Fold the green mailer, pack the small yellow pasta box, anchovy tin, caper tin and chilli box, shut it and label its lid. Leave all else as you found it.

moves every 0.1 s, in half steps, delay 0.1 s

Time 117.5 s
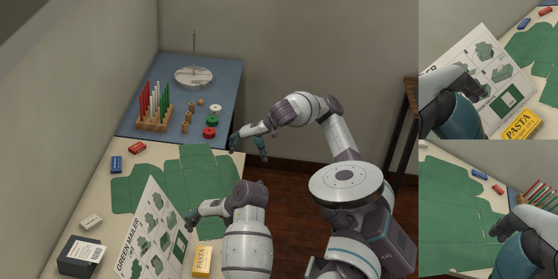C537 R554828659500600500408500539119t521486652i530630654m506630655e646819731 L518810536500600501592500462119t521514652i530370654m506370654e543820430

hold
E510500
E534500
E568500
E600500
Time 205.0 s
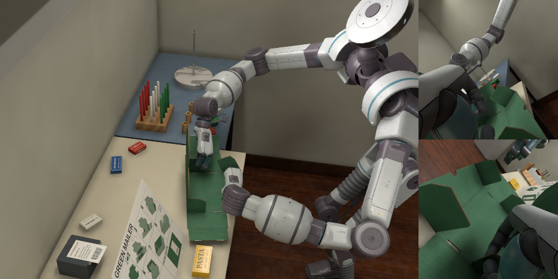C537 R506854667476597495513498401000t524546634i528564635m509557577e570791790 L535831612490586550502550414008t524463634i526421636m509446593e641811531

hold
hold
L498506498
L496506499
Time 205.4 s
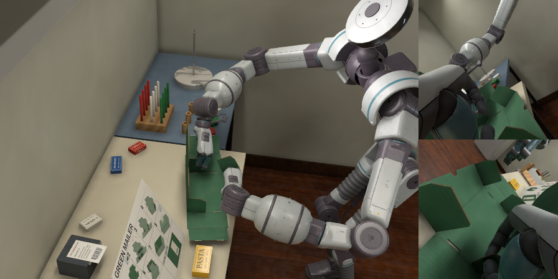C537 R506854667476597495513498401000t524546634i528564635m509557577e570791790 L535831612491586550502550414008t524463634i526421636m509446593e641811531

hold
L498502500
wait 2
L512528502500494500500e521502494
L521550506500490500500e540508491
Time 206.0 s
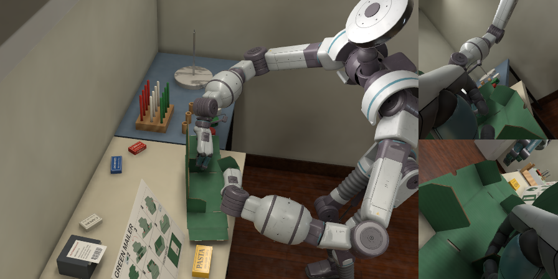C537 R506854667476597495513498401000t524546634i528564635m509557577e570791790 L535832612490586550503550414008t524463634i526421636m509446593e643811531

Rt503517490i503488492 L520554503
L506538501
L498522500
hold
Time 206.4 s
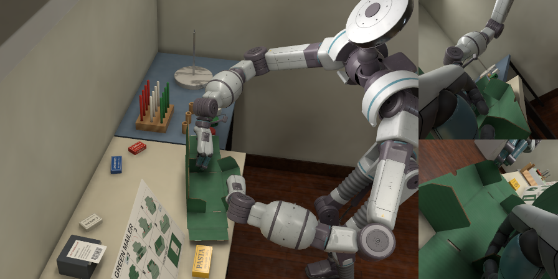C537 R506854667476597495513498401000t524546634i528565635m509557577e570791790 L538841613488586550506550414008t524463634i526421636m509446593e647814531

hold
hold
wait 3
L498500502
hold
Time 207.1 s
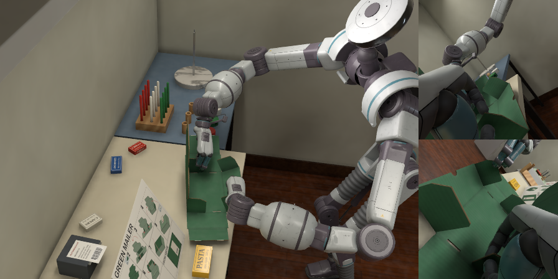C537 R506854667476597495513498401000t524546634i528565635m509557577e570791790 L538841613489586549506550414008t524463634i526421636m509446593e647814531

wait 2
Lt500498500i500504500
Lt500496500i500506500
Li501506500
Lt500496500i501506500
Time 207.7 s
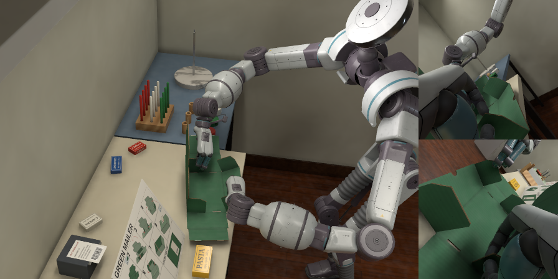C537 R506854667476597495513498401000t524546634i528565635m509557577e570791790 L538841613489586549506550414004t524460634i527426636m509446593e647814531

Lt500497500i501506500
Lt500497500i501506500
Lt500501499i500502499
Lt500498498i500503498m500500499
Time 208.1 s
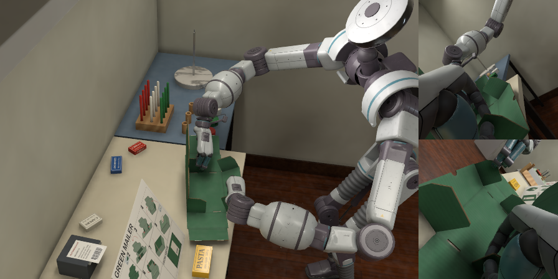C537 R506854667476597495513498401000t524546634i528565635m509557577e570791790 L538841613489586549506550414000t524457634i528431637m509446593e647814531

Lt501494497i501505496m500500496
Lt501491496i501507496
Lm500500496
Li502508496m500500496
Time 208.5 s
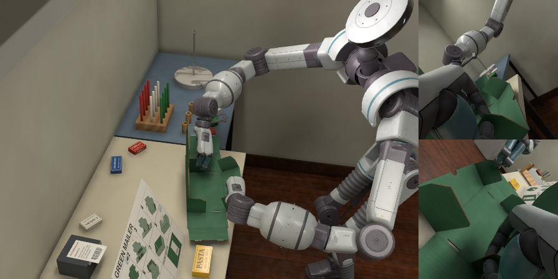C537 R506854667476597495513498401000t524546634i528565635m509557577e570791790 L538841613488586549506550414000t524457633i527432635m509446589e647814531

L482500499499504492500t501491497m500500496
L450498495499512480500m500500496
L428498496497516469500m500500496
L423506497496518465500
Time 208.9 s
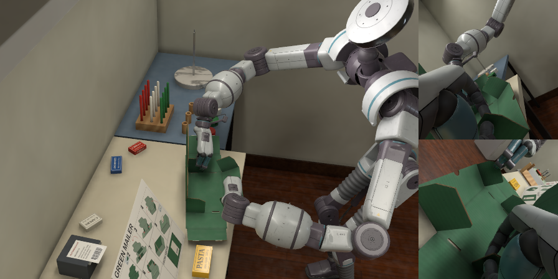C537 R506854667476597495513498401000t524546634i528565635m509557577e570791790 L530841612503587549507549413000t525457633i528432636m509446583e633813536

L430516496494518464500t500492497m500500496
L438526497496518465500e379474566
Rt504518490i503488493 L448532497495516469500
L456534494496514475500m500499498
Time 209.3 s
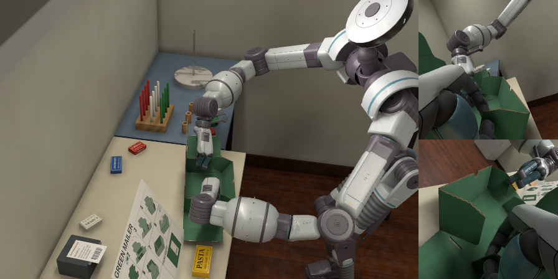C537 R506854667476597495513498401000t524546634i528565635m509557577e570791790 L520844611527585545507545411000t526455632i528432636m509446580e609808549

L470532497496508485500
L484530499
L494526499495500503500
L500522500497498508500
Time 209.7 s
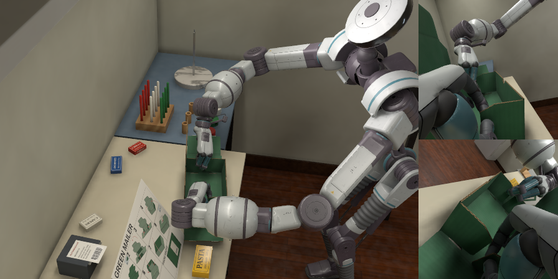C537 R506854667476597495513498401000t524546634i528565635m509557577e570791790 L515848610536583542507543410000t526454632i528432636m509445578e602806556

L502520498499496508500
hold
Lt500496499m500500501
hold
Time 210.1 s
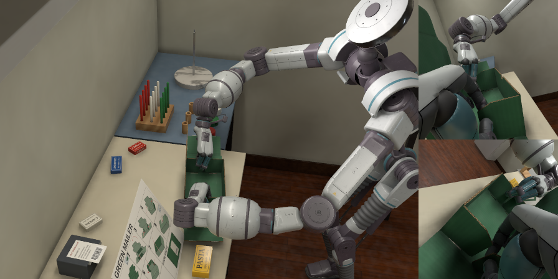C537 R506854667476597495513498401000t524546634i528565635m509557577e570791790 L515849610531585541507541409000t525453631i528432636m509444577e604807554

hold
Rt502509495i501494496 L500516500
Rt500499500i500499500m500500501 L498516500
Ri500501500 L498516502t499497500i501509495
Rt500499500 L496518501
R496510501t500499500i500501500
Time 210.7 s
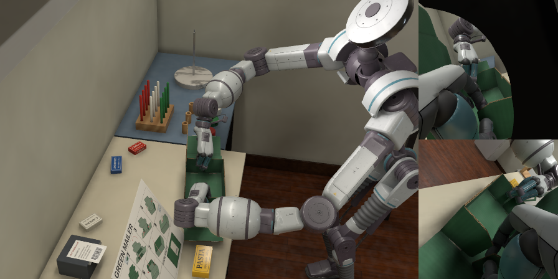C537 R506854667476597495513498401000t523544634i528566636m509557577e570792790 L515849610531586541507541409000t525454631i528432635m509444577e604807554

R494502501i500502500e498492502 L494518499t500495499
R494472501t500495500i499506500m500499502e495480505
R494434501t501492499i499511499m500498509e490468508
R496404499t501492500i499511500m500497509e488460510 L498518502
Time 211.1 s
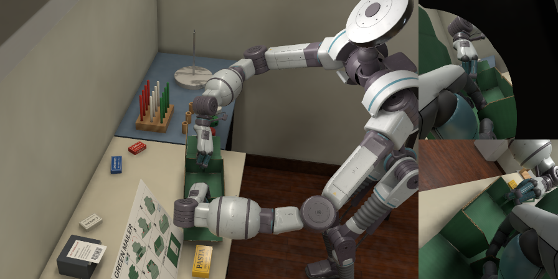C537 R506847667477597495513498401003t524540634i527572636m509556581e569788791 L514849610530586541506541409000t526454631i528432635m509444577e604807554

R498398502498500498500t500496500i499507500m500498509e488458510
R499408516496506489500t500499500m500500507
R502428537492510478500t500502500
R506448560489514472500m500501503
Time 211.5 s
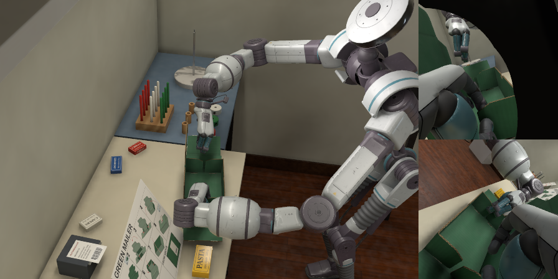C537 R507827671483598492509494401010t524536633i526579636m509554591e569780795 L514849610530586541506541409000t526454631i528432636m509444577e604807554

R509466579486514473500
R512486595487508482500m500500501e558488573
R512500608489504492500e570486579
R511508612490502498500e576486578
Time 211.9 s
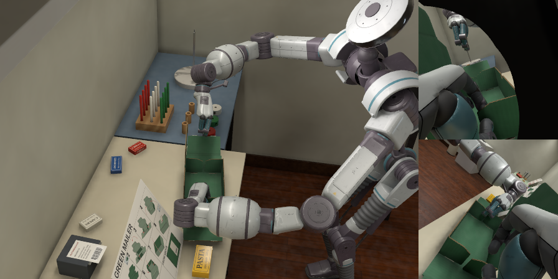C537 R510822690495599484501484401008t524538634i526579636m509554593e580777810 L514849610530586541506541409000t526454631i528432635m509444577e604807554

R513512612490500500500e577486572
R511514612490500500500e574482566
R508516605492500501500
R503512565
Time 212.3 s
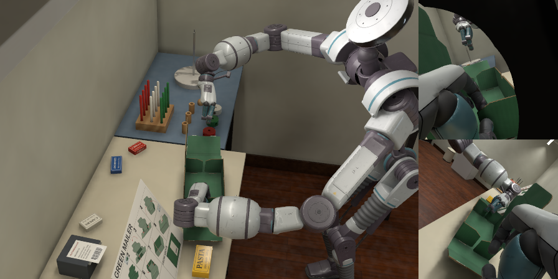C537 R514824713493597477501477403008t524538634i526579636m509554593e596774824 L514849610530586541506541409000t526454631i528432635m509444577e604807554

R498506522
hold
R494504497
hold
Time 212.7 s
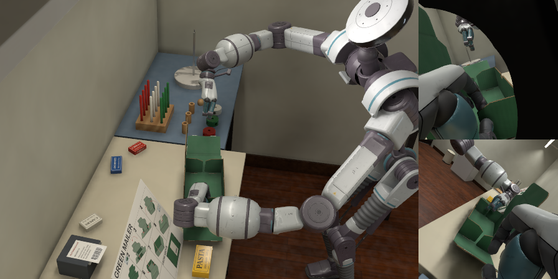C537 R514824716494597477501477403008t524538634i526579636m509554593e598773825 L514849610530586541506541409000t526454631i528432636m509444577e604807554

R496504499
hold
Rt501496505i499505507
Rt500484515i496520517
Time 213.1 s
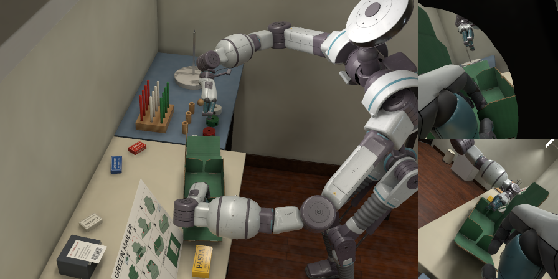C537 R514825716494597477501477403010t524537635i526580637m509554593e598773825 L514849610530586541506541409000t526454631i528432635m509444577e604807554

Rt499465520i496538518
Rt499460513i497538509
Rt499470505i499528500
Rt498483499
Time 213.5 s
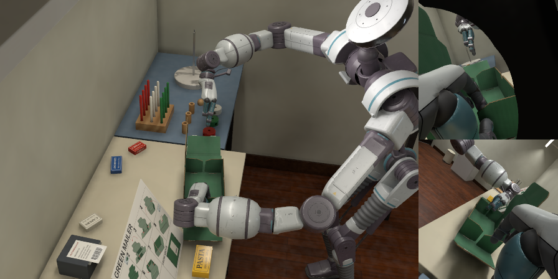C537 R514825716494597477501477403073t524496654i521624654m509554593e598773825 L514849610530586541506541409000t526454631i528432635m509444577e604807554

Rt498491498
Rt499495499i501502500
Rt499497499
hold
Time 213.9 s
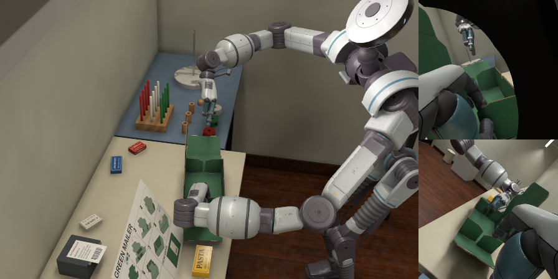C537 R514825716494597477501477403084t522487652i522629653m509554593e598773825 L514849610530586541506541409000t526454631i528432635m509444577e604807554

Rt500505501i500499500
Rt500509501i499497501
Rt500511501i499494501
Rt500511500i500493500
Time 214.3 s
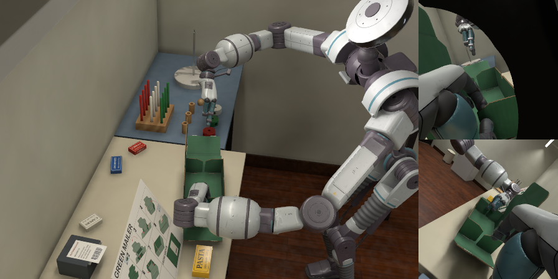C537 R514825716494597477501477403073t522495653i521623655m509554593e598773825 L514849610530586541506541409000t526454631i528432635m509444577e604807554

Rt500511500i500491500
Rt500511500i500491500
Rt500511500i500490500
Rt500511500i500489500
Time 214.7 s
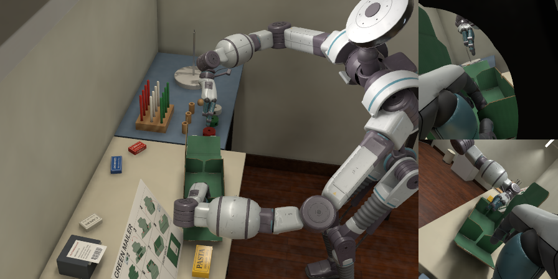C537 R514825716494597477501477403053t522509653i521611655m509554593e598773825 L514849610530586541506541409000t526454631i528432635m509444577e604807554

Rt500511500i500489500
Rt500503500i500490500
Rt500502500i500496500
Rt500502500i500496500
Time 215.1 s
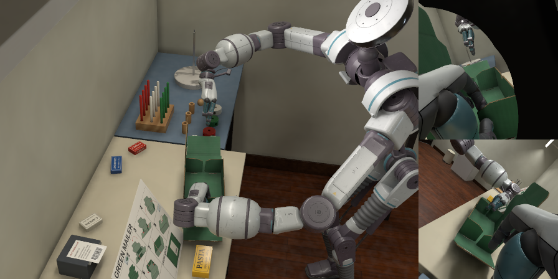C537 R514825716494597477501477403039t522517653i522599655m509554593e598773825 L514849610530586541506541409000t526454631i528432635m509444577e604807554

Ri500497500
Ri500496500
Rt500509499i501489499m500500497
Rt500499500i500499500m500500501
R496506499t500499500i500503500m500500501
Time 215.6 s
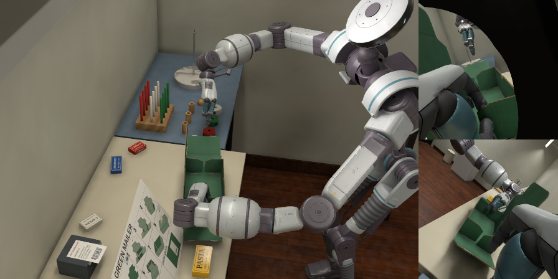C537 R514825716494597477501477403030t522523653i522591654m509554591e598773825 L514849610530586541506541409000t526454631i528432635m509444577e604807554

R495520503498500500500
R492540509496500499500
R492562511492500499500
R492574509490500500500
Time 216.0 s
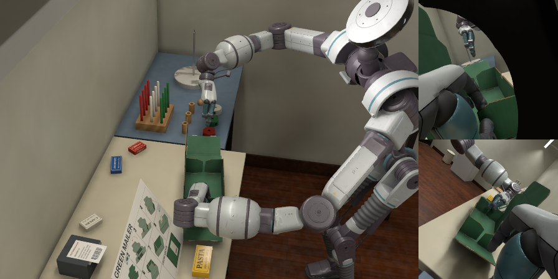C537 R513830717494597475501475403035t522520653i522596655m509554593e599776825 L514849610530586541506541409000t526454631i528432636m509444577e604807554

R491584503486500502500e511536494
R494576489480500501500e508542489
R496532455480502499500e497536483
R498482420484502499500e482528477
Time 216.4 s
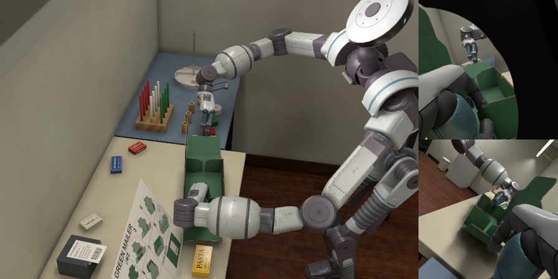C537 R513845716494593463501463407035t522520653i522596655m509554593e600785823 L514849610530586541506541409000t526454631i528432635m509444577e604807554

R498454406487500502500e474516475
R500458409488500500500e472516473
R499466413486500500500e473522471
R499480413486500500500i499500500e474530465
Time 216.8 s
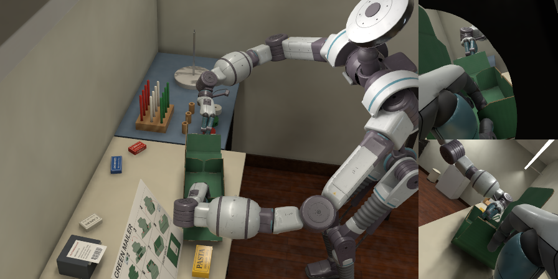C537 R513836697494589454500454411035t522520653i522596655m509554593e594789817 L514849610530586541506541409000t526454631i528432635m509444577e604807554

R498498418488500500500e476534463
R496506428490500500500e479532466
R497512445492500499500i500501500e485528471
R497510459494500499500i500502500e490522478
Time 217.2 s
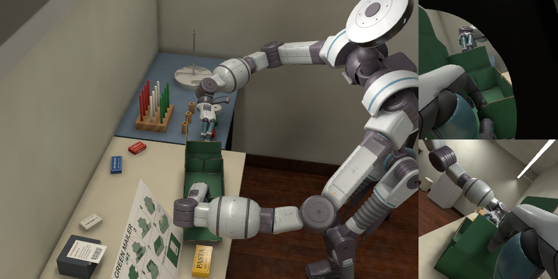C537 R513835680494584447500447415035t522520653i521595655m509554593e590795810 L514849610530586541506541409000t525454631i528432635m509444577e604807554

R496508465494500499500e489518480
R496508463496498497500
R497510459498498498500
R496514455501498496500
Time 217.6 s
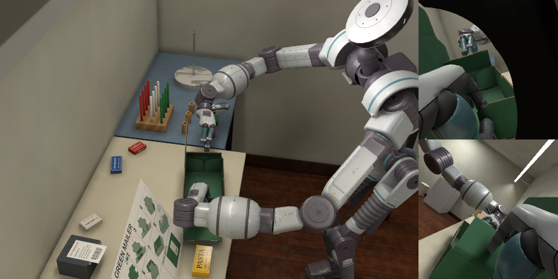C537 R513835673496583444500444417034t522520653i521595654m509554593e587798805 L514849610530586541506541409000t525454631i528432635m509444577e604807554

R496522455505498495500i500503500
R494526462513498496500 L498516500
R497526473519498497500 L498514500
R497522481521498497500 L498510500
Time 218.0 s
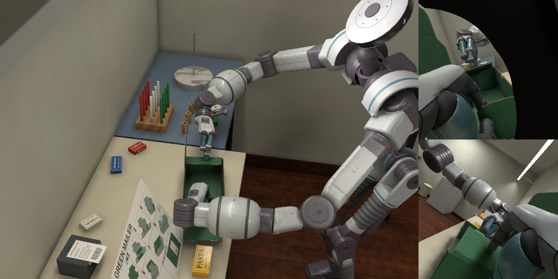C537 R513840665499585448500448415036t522520653i521598654m509554593e581798799 L514849610530586541506541409000t526454632i528432636m509444577e603807554

R496518485523498498500e464462486 L500508502
R498516489525498498500i500499500e466458486 L500506502
R497510495518500499500
Rt500503500i500498500
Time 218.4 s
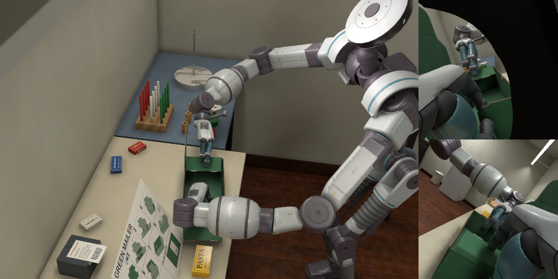C537 R513843663501593462501462407036t522519653i521597654m509554593e575792797 L514849610531586541507541409000t526454632i528432636m509444578e603806554

Rt500507500i501495500m500500497
Rm500499496
Ri501494500
Rm500500496
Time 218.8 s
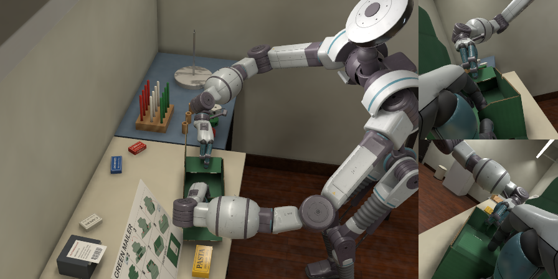C537 R513843663500593464500464407032t522523653i522596654m509554590e575791797 L514849610531586541507541409000t526454632i528432636m509444578e603807554

Ri500496500m500500496
Rt500502500i500498500
R498502498502500500500t500504499i500497499m500500499
R501506496516500501500t500506499i500495499m500501501
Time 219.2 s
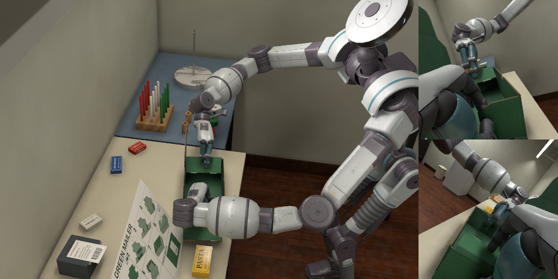C537 R513843663500593464500464407031t522523654i522595655m509554586e575791796 L514849610532586541507541409000t526454632i528432636m509444578e603807555

R501512492530500503500t500507499i500494500
R500512490538500505500
R499514492540502505500m500500501
R501514494540502505500t501506500i501496500
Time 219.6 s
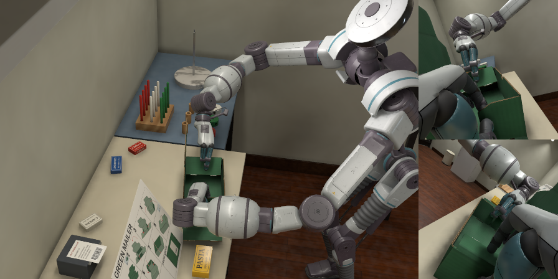C537 R513845663498599484501484401026t521526653i522590655m509555587e567783792 L514849610532585541507541409000t526454632i528432636m509444578e603806555

R501516496538500505500t500507499
R501516496538498505500i500497499
R500518498540500505500t500506499i500496499e460466450
R500520498538500505500t501506499i500495499e461468446
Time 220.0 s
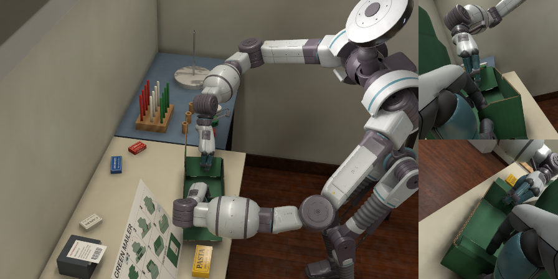C537 R513848663494599511501511401019t521531652i522587654m509554587e559776783 L514849610532586541507541409000t526454632i528432636m509444578e603807555

R500520500536498504500t501506500m500500499
R500516502528498503500t501506500i500496500
R497510504518500501500t501507499i500495499
R499508504510500500500t501508498i501494499m500500499
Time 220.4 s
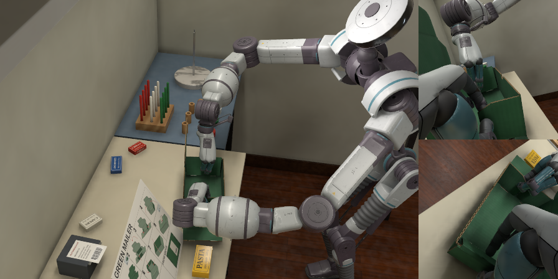C537 R513851664491594532501533405012t522535652i523582653m509554587e554772775 L514849610532586541507541409000t526454632i528432636m509444578e603807554

R499506506t501508498i501493499
R499504506498500500500t501508499i501492499m500500498
R499504508496500499500i501491498
R499504508496500499500t501509498i502489497
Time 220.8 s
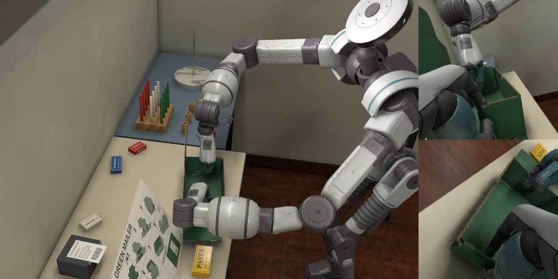C537 R513851665491594534501534406008t523539652i523581654m509554585e554772775 L514849610531586541507541409000t526454632i528432636m509444578e603807554

R499504506496500499500t501509498i502487497m500500499
R499504504494500499500t501510498i502486497
R499504504t501510497i502485496m500500499
R499504504496500499500t501512497i502484496m500501499
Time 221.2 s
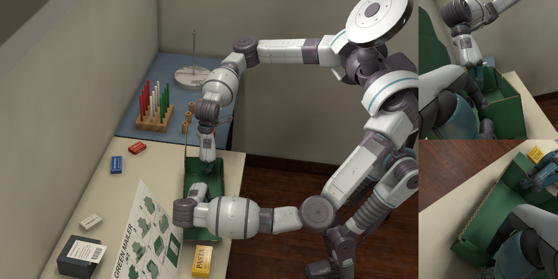C537 R513851666492595531501531405005t523542652i523580654m509554584e555773777 L514849610531586541507541409000t525454632i528432636m509444578e603807554

R499504504496500499500t502513496i503482495m500501498
Ri503482495
R498504502498500500500t502515496i503480494
Rt502515495i503480493m500500499
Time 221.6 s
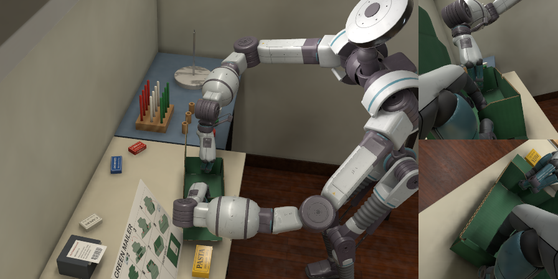C537 R513851666492595529501529404004t523543652i523579654m509555582e556774778 L514849610531586541507541409000t525454632i528432636m509444578e603807554

Rt502517495i504479493m500500499
Rt502518494i504478492m500500499
hold
Rt502519494i503476492m500500499
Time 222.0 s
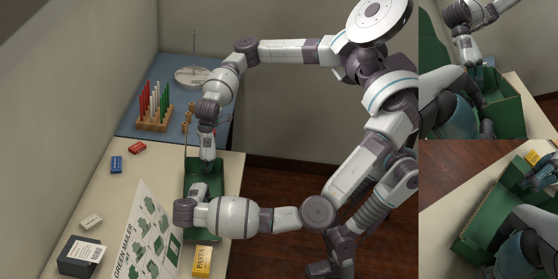C537 R513851666492596528501528404003t523543652i524578654m509555581e556774778 L514849610531586541507541409000t525454632i528432636m509444578e603807554

R500502500502500500500
R500504498508500499500t502520493i504476491m500500498 L498506500
R499506496512500500500 L498504500
R499508496512500500500t503521493i504475491
